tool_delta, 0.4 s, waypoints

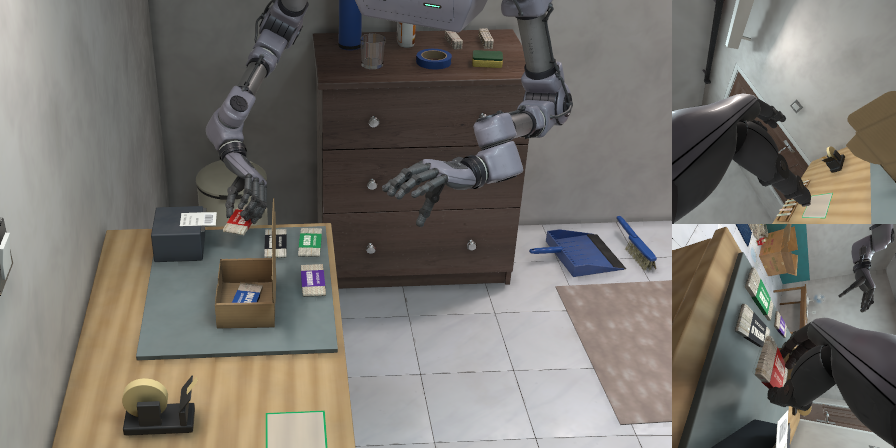R -214 1176 1882, -26 71 -65, 89 -9 -45, 41, tips 15 17 124, 23 78 126, 5 68 125, -13 67 122, -32 68 110. L 137 967 1583, -66 61 -44, 54 79 28, 96, tips 15 12 123, 26 -105 124, 5 -106 125, -16 -106 122, -40 -102 103. Base. Camera 1261, 0 54 84, 100 0 0

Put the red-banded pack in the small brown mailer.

R442541533484500487483t501518497i499487498m500497500r500500500l500500500 L499499501500500500500 B500500500
